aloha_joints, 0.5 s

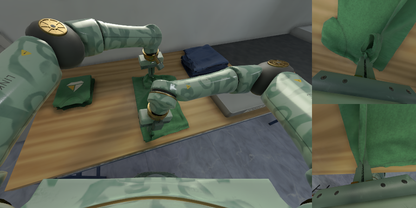R joints 90 17 -97 119 -127 87 62, 330 24 45, -7 22 -97, 27 -94 -23, 3. L joints 108 -2 -119 51 130 -81 89, 634 26 82, 16 2 -99, -28 96 -2, 3. Torso joints 287. Base. Head 0 55. Camera 159 0 471, 57 0 -82, 0 -100 0
[1.881, -0.027, -2.073, 0.894, 2.270, -1.408, 1.555, 0.03, 1.576, 0.301, -1.688, 2.085, -2.211, 1.517, 1.076, 0.03, 0.287, 0.000, 0.000, 0.000, -0.001, 0.961]

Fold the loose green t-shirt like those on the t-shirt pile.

[1.779, -0.105, -2.092, 0.779, 2.192, -1.355, 1.538, 0.02, 1.523, 0.353, -1.694, 2.091, -2.229, 1.454, 1.054, 0.02, 0.287, 0.000, 0.000, 0.000, 0.000, 0.960]
